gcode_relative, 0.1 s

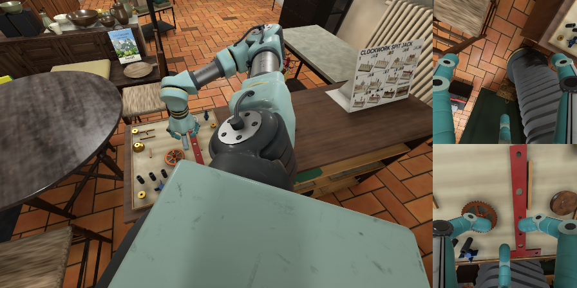R 304 -443 95, 0 0 -100, -100 0 0, 44, tips 0 -30 132, 26 15 132, -26 14 132. L 488 56 375, 0 0 -100, 0 -100 0, 142, tips 0 82 147, 71 -41 147, -71 -41 147. Base. Head -71 53. Camera 49 -73 653, 19 -57 -80, -95 -33 0

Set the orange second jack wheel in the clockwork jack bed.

T1 G91 G1 X10.0 Y9.5 Z-3.4 A0.0 B0.0 C0.0 S43.7
